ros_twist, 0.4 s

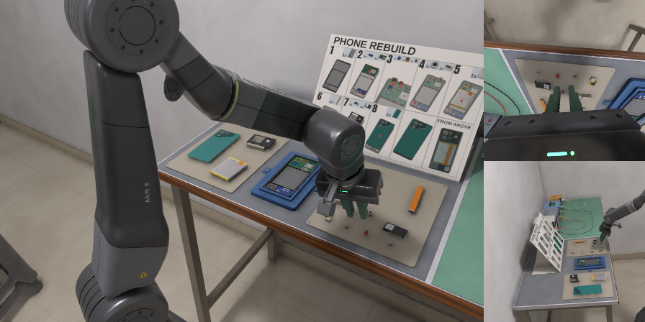R 471 -230 60, 36 -13 -92, -10 98 -18, 16. Base. Camera -126 -405 602, 65 50 -57, 58 -82 -6

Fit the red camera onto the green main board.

twist: {linear: {x: -0.023, y: -0.034, z: -0.011}, angular: {x: -0.06, y: -0.03, z: 0.00}}
gripper: {position: 0.016}
cmd_vel: {linear: {x: 0.000, y: 0.000}, angular: {z: 0.000}}
